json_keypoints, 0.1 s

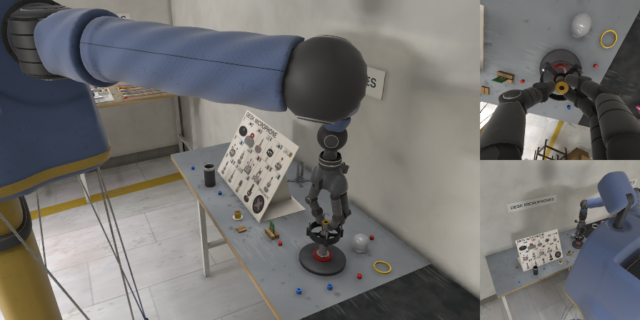R 639 -500 145, 0 -1 -100, 8 -100 1, 14, tips 0 -19 176, 15 18 178, -15 18 178. Base. Camera -54 -1106 797, 50 74 -45, 82 -57 -3
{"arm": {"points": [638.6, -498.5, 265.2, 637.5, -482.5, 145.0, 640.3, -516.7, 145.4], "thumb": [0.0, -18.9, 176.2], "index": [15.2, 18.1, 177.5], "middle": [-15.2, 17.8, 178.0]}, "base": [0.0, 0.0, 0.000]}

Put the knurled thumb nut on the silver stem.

{"arm": {"points": [638.8, -499.5, 263.5, 638.2, -490.4, 143.4, 639.8, -510.5, 143.5], "thumb": [0.0, -9.0, 172.3], "index": [15.2, 10.3, 174.6], "middle": [-15.2, 8.9, 175.0]}}
